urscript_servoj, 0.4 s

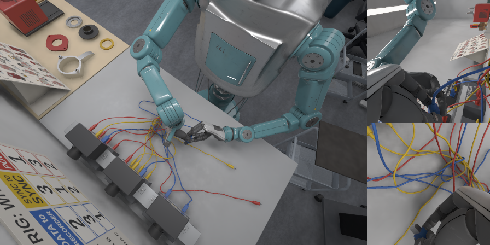R joints 74 5 -69 77 71 -97 149, 477 61 114, -18 69 -70, 0 -71 -71, 6, tips 15 32 124, 16 61 126, 7 45 62. L joints 5 32 -30 112 134 -13 -143, 465 68 111, 81 -41 -42, 0 71 -70, 1, tips 15 -36 124, 16 -58 125, 7 -45 63. Torso joints 265. Base. Camera 658 155 809, -31 -20 -93, -63 78 4
servoj([1.2856, 0.0899, -1.2129, 1.3433, 1.2457, -1.6906, 2.6056]) # right
rq_move(240) # right
set_thumb([0.015, 0.032, 0.124]) # right
set_index([0.016, 0.061, 0.126]) # right
set_middle([0.007, 0.045, 0.062]) # right
servoj([0.0947, 0.5596, -0.5314, 1.9598, 2.3344, -0.2290, -2.5009]) # left
rq_move(252) # left
set_thumb([0.015, -0.036, 0.124]) # left
set_index([0.016, -0.058, 0.125]) # left
set_middle([0.007, -0.045, 0.063]) # left
set_torso([0.265])
set_base([0.000, 0.000, 0.0000])

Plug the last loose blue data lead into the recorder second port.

rq_move(213) # right
set_thumb([0.015, 0.026, 0.124]) # right
set_index([0.015, 0.067, 0.125]) # right
set_middle([0.007, 0.044, 0.070]) # right
rq_move(255) # left
set_thumb([0.021, -0.074, 0.103]) # left
set_index([0.024, -0.023, 0.104]) # left
set_middle([0.007, -0.045, 0.062]) # left
